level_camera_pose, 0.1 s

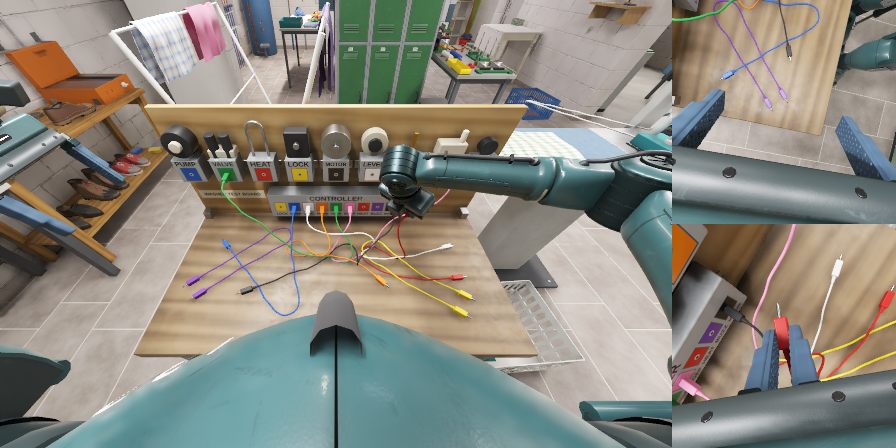R 188 409 402, 37 86 34, 69 -1 -72, 12. L -402 250 271, 43 90 1, 1 1 -100, 110. Base. Head 0 49. Camera 576, 0 75 66, 100 0 0
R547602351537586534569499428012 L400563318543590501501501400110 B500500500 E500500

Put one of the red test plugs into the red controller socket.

R541608352531586540580499440000 L399563318
